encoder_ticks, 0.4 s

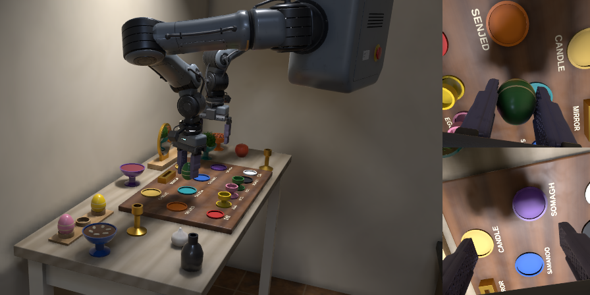R joints 88 22 -115 94 -64 -3 57, 460 -110 132, 0 0 -100, -97 -26 0, 94. L joints 81 39 -114 116 -66 -19 67, 353 181 109, 0 0 -100, 99 -13 0, 41. Torso joints 664. Base. Camera -478 1341 634, 50 -81 -30, -84 -54 7
3051,2298,738,3122,1316,2009,2697,94,2974,2493,749,3370,1300,1833,2808,41,664,0,0,2048

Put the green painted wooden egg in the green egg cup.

3074,2353,710,2999,1335,2083,2534,94,2942,2312,773,3365,1250,1811,2995,37,663,0,0,2048
